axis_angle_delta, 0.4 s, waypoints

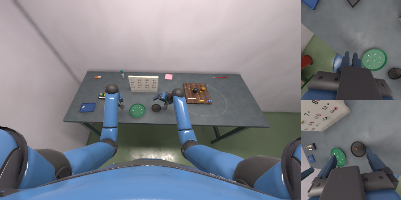R 580 -61 124, 30 42 -86, -10 -88 -47, 94. L 523 267 133, 9 13 -99, 53 -85 -7, 13. Camera 101 2 858, 55 2 -83, 3 -100 0

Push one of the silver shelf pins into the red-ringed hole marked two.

right position: 2.8 0.3 -1.6; rotation: 0.81 -0.50 -0.30 26.6
left position: 4.2 -8.6 -1.7; rotation: 0.18 -0.23 0.96 26.3
